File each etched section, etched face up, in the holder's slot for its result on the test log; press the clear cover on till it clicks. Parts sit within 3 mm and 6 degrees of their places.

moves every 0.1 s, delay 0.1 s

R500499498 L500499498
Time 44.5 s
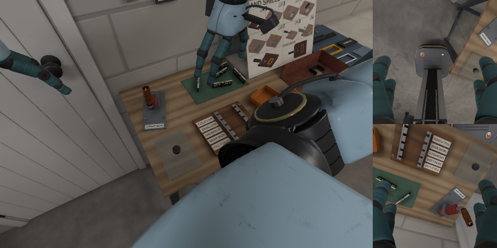C555 R519571341500600500435500424112t519434631i519566631m481566631r481434631e587523307 L427563300500600500565500576112t519566631i519434631m481434631r481566631e410521227 E451555

B500499500
B500496499
B499491497
B499486495
B498481494
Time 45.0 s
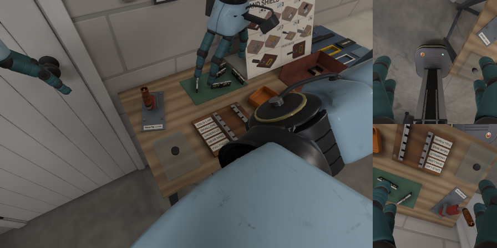C555 R519571341500600500435500424112t519434631i519566631m481566631r481434631e588523307 L428563300500600500565500576112t519566631i519434631m481434631r481566631e411521227 E451555

L502500500 B498477493
B497472491
B497468490
B496464489
B496461488
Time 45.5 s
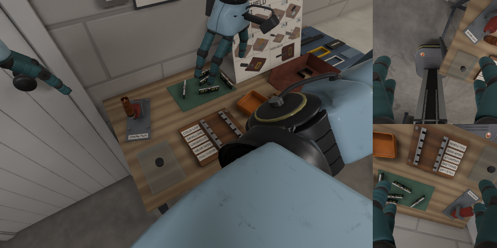C555 R519571341500600500435500424112t519434631i519566631m481566631r481434631e588523307 L428563300500600500565500576112t519566631i519434631m481434631r481566631e410521227 E451555

B496457486
B496453485
B495449484
B494446483
B494443482
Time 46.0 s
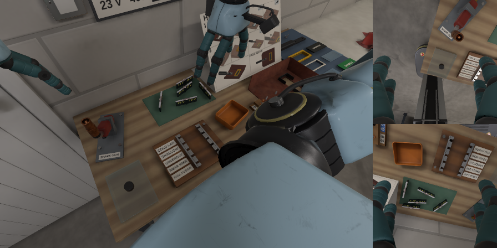C555 R519571340500600500435500424112t519434631i519566631m481566631r481434631e588523307 L428563300500600500565500576112t519566631i519434631m481434631r481566631e410521227 E451555

B494441481
B494439481
B494437480
B493435480
B493434479
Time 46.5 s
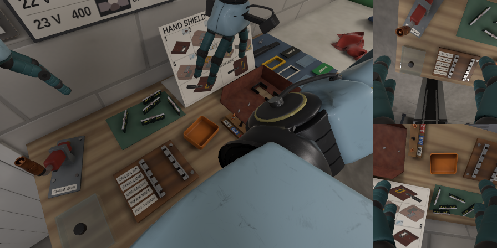C555 R519571340500600500435500424112t519434631i519566631m481566631r481434631e588523307 L428563300500600500565500576112t519566631i519434631m481434631r481566631e410521227 E451555

B493433479
L501499498 B493432478
B493431478
B493432478
B493432479
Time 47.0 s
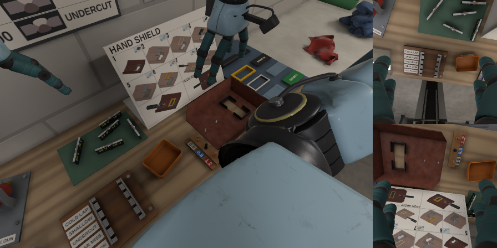C555 R519571340500600500435500424112t519434631i519566631m481566631r481434631e587523307 L428563300500600500565500576112t519566631i519434631m481434631r481566631e410521227 E451555

B493432479
B493433479
B493435479
B493436480
R500499498 B493438480
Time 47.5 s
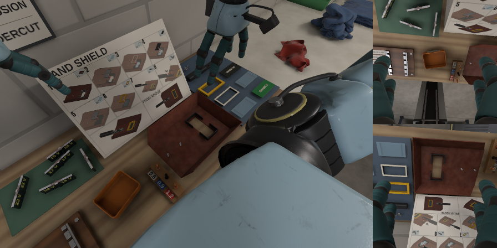C555 R519571340500600500435500424112t519434631i519566631m481566631r481434631e587523307 L427563300500600500565500576112t519566631i519434631m481434631r481566631e410521226 E451555

B494440481
B494443482
B495445483
B495449484
B495452485
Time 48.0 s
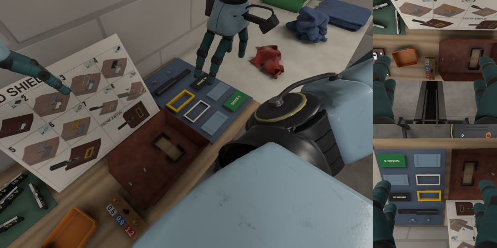C555 R519571340500600500435500424112t519434631i519566631m481566631r481434631e587523307 L427563300500600500565500576112t519566631i519434631m481434631r481566631e410521226 E451555

B495455486
B496458487
B497463488
B497467489
B497471491
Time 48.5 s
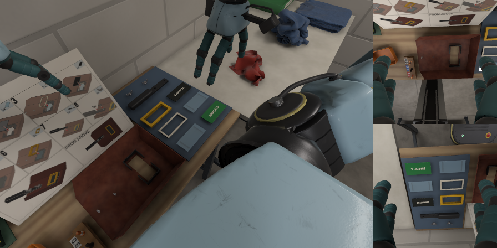C555 R519571340500600500435500424112t519434631i519566631m481566631r481434631e587523306 L427563300500600500565500576112t519566631i519434631m481434631r481566631e409521226 E451555

B497475492
B498480494
B499485495
B499489497
B499494498
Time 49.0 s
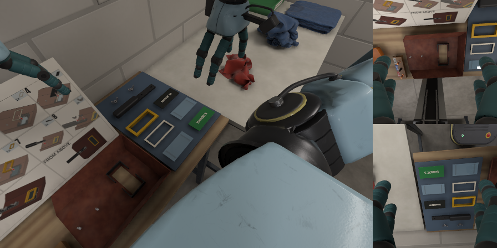C555 R519571340500600500435500424112t519434631i519566631m481566631r481434631e587523307 L427563300500600500565500576112t519566631i519434631m481434631r481566631e409521226 E451555

hold
hold
hold
hold
hold
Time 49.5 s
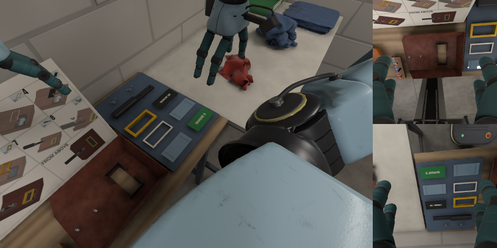C555 R519571341500600500435500424112t519434631i519566631m481566631r481434631e588523307 L427563300500600500565500576112t519566631i519434631m481434631r481566631e410521227 E451555

E501500
E512497
E534492
E565484
E597476
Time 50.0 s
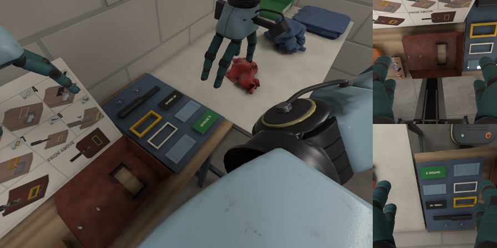C554 R531571337500600500427500431112t519434631i519566631m481566631r481434631e595524297 L435563307500600500573500569112t519566631i519434631m481434631r481566631e410522236 E457554

E626469
E648463
E662460
E667459
E663460
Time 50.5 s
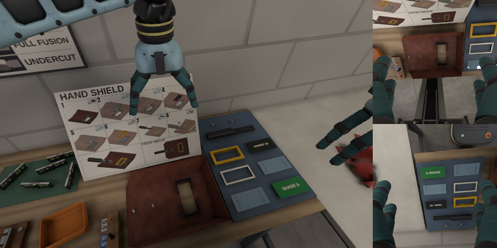C543 R594575287500600500400500498112t519434631i519566631m481566631r481434631e614527213 L503567328500600500600500502112t519566631i519434631m481434631r481566631e436526293 E499543

E651463
E630468
E602475
E568483
hold
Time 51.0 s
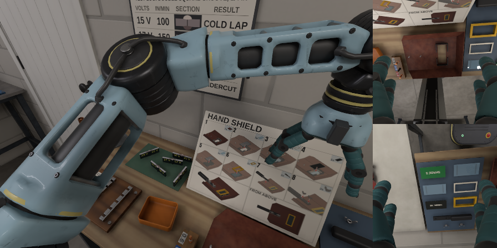C534 R609578216500600500420500559112t519434631i519566631m481566631r481434631e580531146 L562570305500600500580500441112t519566631i519434631m481434631r481566631e488529317 E537534

hold
hold
hold
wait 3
L491503502500497500500t500488500i500512500m500512500r500488500
L483506505500494500500
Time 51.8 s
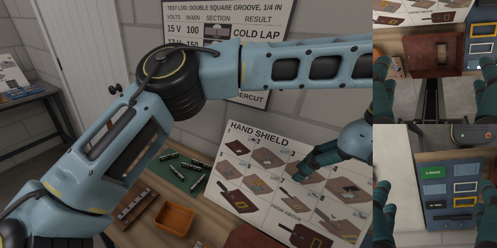C533 R608579210500600500423500564112t519434631i519566631m481566631r481434631e576531141 L566571301500600500577500436112t519566631i519434631m481434631r481566631e492529318 E540533

L471512511500489500500t500489500i500511500m500511500r500489500
L459518516500484500500t500489499i500510499m500510499r500489499
L446524521500479500500t500489500i500511500m500511500r500489500
L435529524500475500500t500489500i500511500m500511500r500489500
L428533526500471500500t500488500i500512500m500512500r500488500
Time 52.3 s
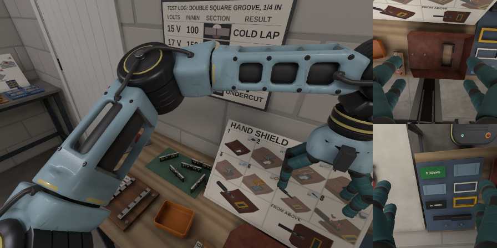C533 R608579210499600500423500564112t519434631i519566631m481566631r481434631e576531141 L553577306500600500587500452077t519546631i519453631m481453631r481547631e477531327 E540533

L424535527499470501500t500488500i500511500m500511500r500489500e425514522
L422536528499469501500t500488500i500511500m500511500r500489500
L422536528499469501500t500488500i500512500m500512500r500488500
L421536527499468501500t500488500i500512500m500512500r500488500
L422536528500468501500t500489500i500512500m500512500r500488500
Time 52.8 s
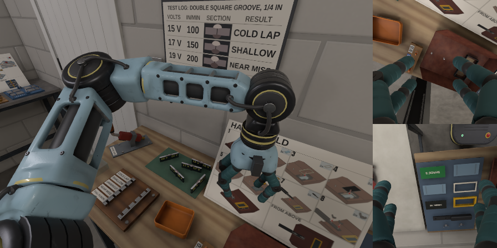C533 R608579210499600500423499564112t519434631i519566631m481566631r481434631e576531141 L524591317501600500600499490042t519527631i519469631m481469631r481531631e446539334 E540533

L424537530500469501500t500495500i500512500m500512500r500489500
L428538534500469501500t500496500i500506500m500506500r500494500
L436541543500469501500i500502499m500502499r500498499
L447543552500468502500t500492498i500509497m500509497r500490497
L466543563500468502500t500499500i500502500m500502500r500498500
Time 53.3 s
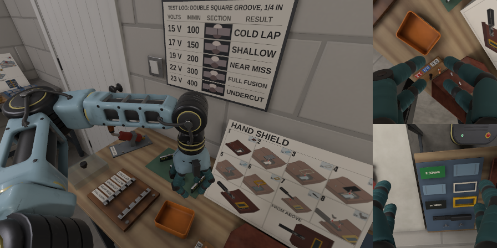C533 R609579210500600500423500564112t519434631i519566631m481566631r481434631e577531141 L497606331502600500595499532022t519518631i519480631m481480631r481520631e418555327 E540533

L485541570500468502500t500501500e502506502
L507537575501469501500e527494516
L523533576502469501500e545488524
L534530575502469501500e558489527
L539529572502470500500e566496526
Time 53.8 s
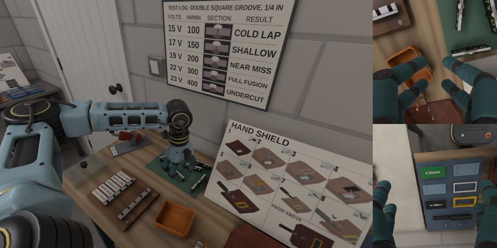C533 R609578210500600500423500564112t519434631i519566631m481566631r481434631e577531141 L495621358500600498573501569019t519518631i519482631m481482631r481518631e427555332 E540533

L539529566502474500500e567503521
L536529559503480499500e567509517
L531527550503488499500
L526525541503494499500
L520522531
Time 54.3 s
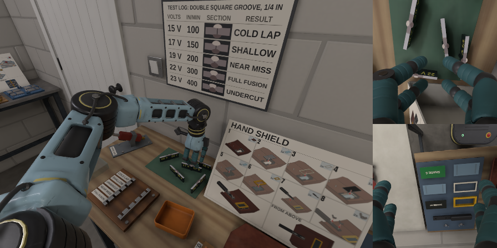C533 R608579210500600500423500564112t519434631i519566631m481566631r481434631e576531141 L509633382499600498550502587019t519518631i519482631m481482631r481518631e452558338 E540533

L514519522
L508512513
L504506506
hold
hold
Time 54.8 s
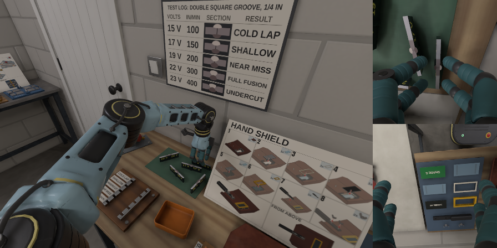C533 R608579210500600500423500564112t519434631i519566631m481566631r481434631e576531141 L513639389500600500549500587019t519518631i519482631m481482631r481518631e460562338 E540533

hold
hold
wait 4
L502507499t500495500i500505500m500505500r500495500
L505514499
L505517499t500495500i500506500m500506500r500495500
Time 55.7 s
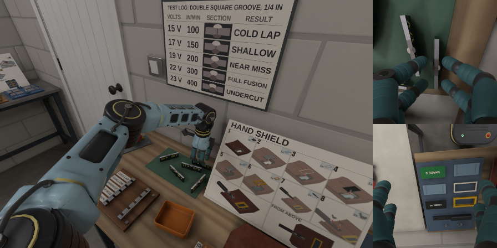C533 R608578210500600500423500564112t519434631i519566631m481566631r481434631e576531141 L514641390500600500549500587013t519514631i519485631m481485631r481515631e461563338 E540533

L503515499t500495500i500506500m500506500r500495500
L501510499t500495500i500505500m500505500r500495500
Lt500495500i500506500m500506500r500495500
Lt500501500i500501500m500501500r500495500
Lt500497499i500505498m500505498r500496498
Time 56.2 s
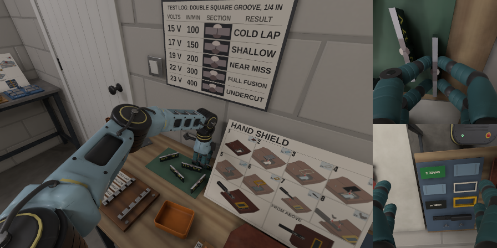C533 R608579210500600500423500564112t519434631i519566631m481566631r481434631e576531141 L515644389500600500549500587004t519510632i519490632m481490632r481510632e463565338 E540533

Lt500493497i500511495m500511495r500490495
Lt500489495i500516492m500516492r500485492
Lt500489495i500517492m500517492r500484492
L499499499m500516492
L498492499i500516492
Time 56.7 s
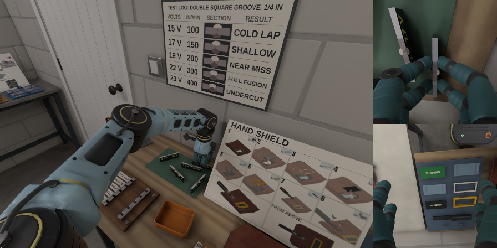C533 R608579210500600500423500564112t519434631i519566631m481566631r481434631e576531141 L515645389500600500549500587001t519509631i519491631m481491631r481509631e463565338 E540533

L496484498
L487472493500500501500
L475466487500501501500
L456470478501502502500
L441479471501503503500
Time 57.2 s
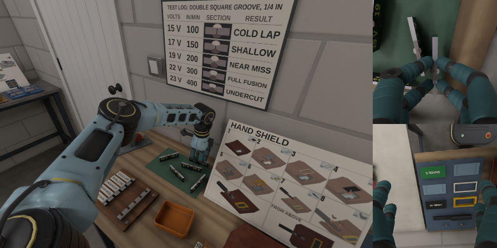C533 R608579210500600500423500564112t519434631i519566631m481566631r481434631e576531141 L509636386499600501549499587000t519508630i519492631m481491631r481509631e452559338 E540533

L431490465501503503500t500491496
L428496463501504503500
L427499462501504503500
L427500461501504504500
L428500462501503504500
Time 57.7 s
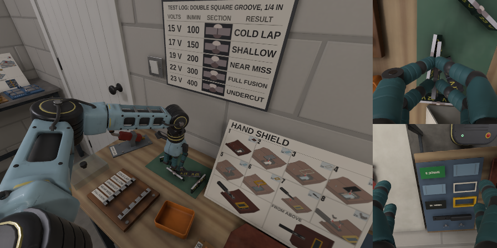C533 R608578210500600500423500564112t519434631i519566631m481566631r481434631e576531141 L482633373496600504554499584000t519506630i519495630m481495630r481505629e422559330 E540533

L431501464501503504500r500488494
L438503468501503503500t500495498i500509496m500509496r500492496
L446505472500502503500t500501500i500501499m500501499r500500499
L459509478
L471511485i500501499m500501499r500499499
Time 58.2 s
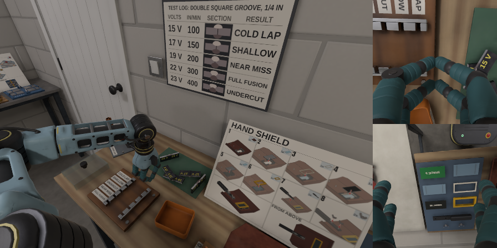C533 R609578210500600500423500564112t519434631i519566631m481566631r481434631e577531141 L459635361492600506557499582000t519507630i519494630m481494630r481507630e402567312 E540533

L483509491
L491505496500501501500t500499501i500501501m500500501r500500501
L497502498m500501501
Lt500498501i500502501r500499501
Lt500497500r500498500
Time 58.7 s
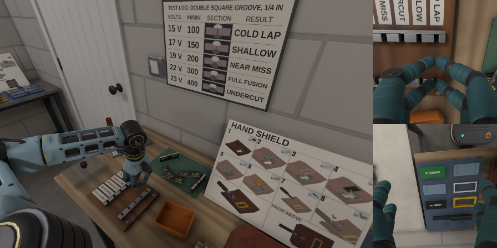C533 R609579210500600500423500564112t519434631i519566631m481566631r481434631e577531141 L454637359491599506557500582000t519507631i519493632m481493631r481508631e400568309 E540533

Lt500497500m500502500r500497500
Lt500500501i500500501m500500502r500499502
Lt500514504i500485504m500485505r500514505
Lt500535505i500464505m500464505r500530505
Lt500550500i500455502m500457502r500549501
Lt500545495i500456496m500456496r500540498
Li500469494m500468494r500533494
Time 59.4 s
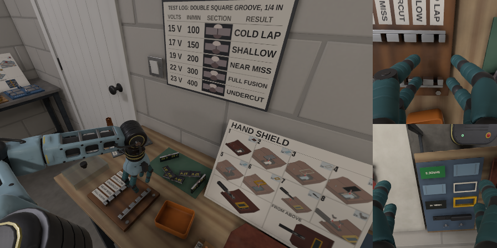C533 R609579210500600500423500564112t519434631i519566631m481566631r481434631e577531141 L454637359491599506557500582073t519547636i519458637m481459637r481541637e400568309 E540533

Lm500481495
Li500492497
hold
L501499500t500488500i500511499m500510499r500489499
L503499501
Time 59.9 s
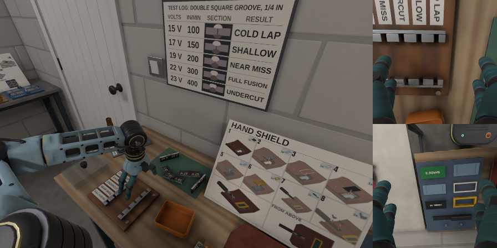C533 R609579210500600500423500564112t519434631i519566631m481566631r481434631e577531141 L454637359491599506557500582112t519565631i519435631m481435632r481565631e400568309 E540533

L507500503t500489500i500511500m500510500r500489500
L510500505t500489500i500511500m500510500r500489500
L513500507499501499500t500489497i500511499m500511500r500488497
L515500508498504497500t500489493i500511496m500511498r500489494
L517500509497507495500t500485484i500511488m500510491r500487486
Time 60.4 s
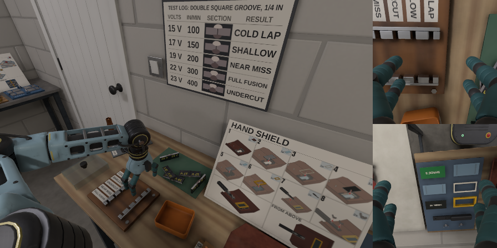C533 R609579210500600500423500564112t519434631i519566631m481566631r481434631e577531141 L458637361492600505558500582075t519544630i519453631m481452632r481546630e403567313 E540533

L518500510496510494500t500485483i500516482m500513485r500484483
L519500510495511494500t500488487i500514484m500515483r500487486
L519501510495511494500t500496495i500511488m500513486r500491490
L519501510495511494500t500498497i500504495m500506493r500497496
L519501510495511494500i500503497m500503496r500498497
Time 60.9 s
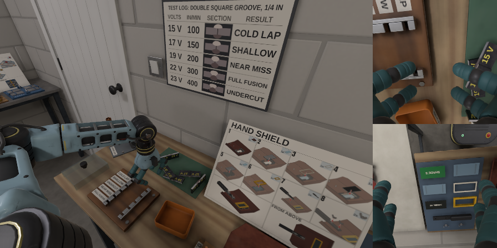C533 R609579210500600500423500564112t519434631i519566631m481566631r481434631e577531141 L465638365499600500568501573039t519527612i519472612m481472613r481527612e408565319 E540533

L519500510495511494500t500499500i500501500m500501500r500499500
L519500511494510494500t500497499i500505498m500505498r500495498
L519500511494510494500t500500499i500500499m500501499r500500499
L519500511494510494500t500500499
L519500510494511495500t500501500r500502500
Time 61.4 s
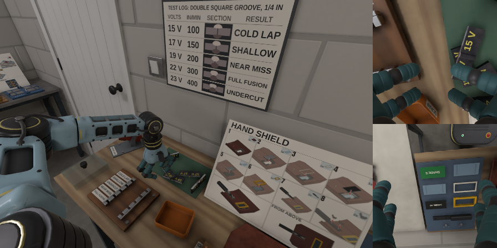C533 R609579210500600500423500564112t519434631i519566631m481566631r481434631e577531141 L473638369506599491578501563034t519525610i519475610m481475611r481525610e416562325 E540533

L519500509494510495500e524493514
L517501509495510496500
L515501509496508496500
L513503507497506497500
L510505505498504498500
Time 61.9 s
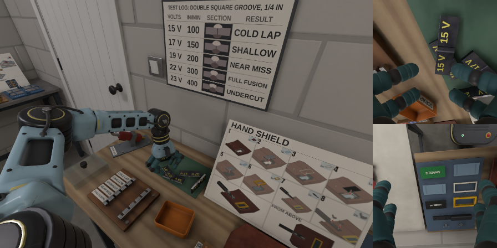C533 R609578210500600500423500564112t519434631i519566631m481566631r481434631e576531141 L480639373510598482586500552035t519526610i519474610m481474611r481526610e424561331 E540533

L507507503
L504507502
L502505501
L501503500
L500501499
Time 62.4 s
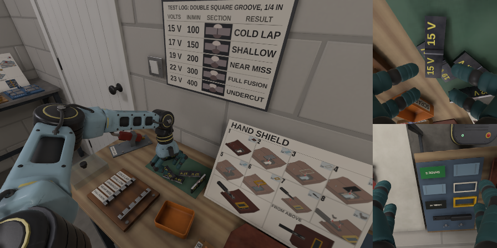C533 R608578210500600500423500564112t519434631i519566631m481566631r481434631e576531141 L482641374511597480587500549035t519526610i519474610m481474611r481526610e427561332 E540533

hold
hold
L498506499500501500500
L497512499500503500500
L497518499
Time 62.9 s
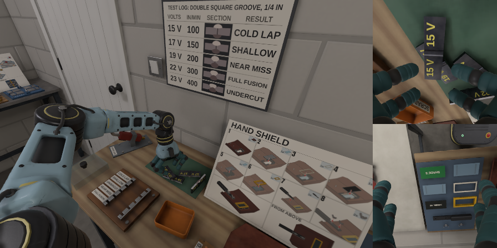C533 R609578210500600500423500564112t519434631i519566631m481566631r481434631e576531141 L482643374511597480587500549035t519526610i519474610m481474611r481526610e428561333 E540533

L498519499
L499517499501501500500
L499514498
L500509499
hold
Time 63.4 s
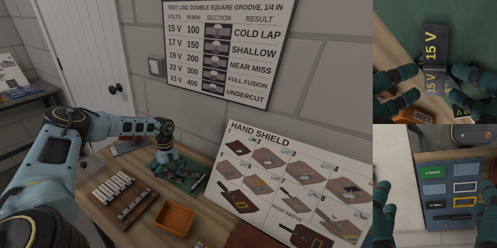C533 R608578210500600500423500564112t519434631i519566631m481566631r481434631e576531141 L482649374510598480588500547035t519526610i519474610m481474611r481526610e429563333 E540533

hold
L499500499
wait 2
L500500499t500496499i500504499m500503498r500496499
hold
L500501499r500496499
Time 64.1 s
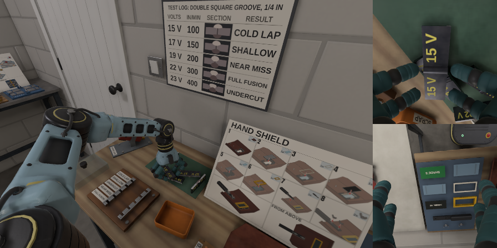C533 R609578210500600500423500564112t519434631i519566631m481566631r481434631e576531141 L482650374510598481588500547030t519523609i519477609m481476610r481523609e430564333 E540533

Lt500495500i500505500m500504500r500495500
Lt500495500i500505500m500505500r500495500
Lt500495500i500505500m500505500r500495500
Lt500501500i500499500m500505500r500497500
Lt500498498i500503498m500502498r500498498
